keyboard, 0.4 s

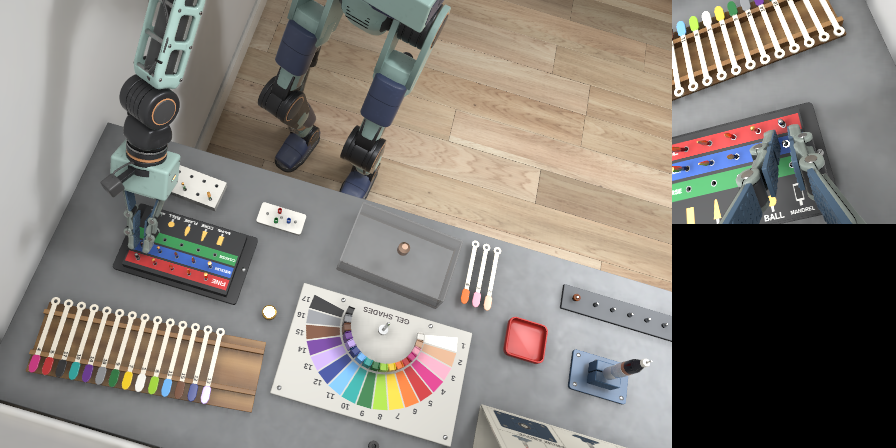R -222 1100 395, -13 87 -47, -97 -1 26, 13. Base. Camera 1161, 11 92 37, 99 -11 0

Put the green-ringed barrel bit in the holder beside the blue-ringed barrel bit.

> r9
